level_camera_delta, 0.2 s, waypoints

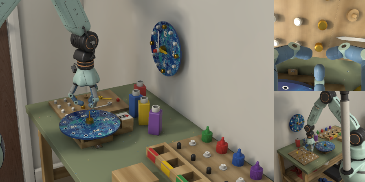R -177 734 1520, 1 100 0, 99 -1 11, 26, tips 0 -21 133, 18 10 133, -18 11 133. Base. Camera 779, 0 41 91, 100 -1 0

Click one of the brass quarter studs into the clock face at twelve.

R500513499500500500501t500500500i500500500m499500500 B500500500
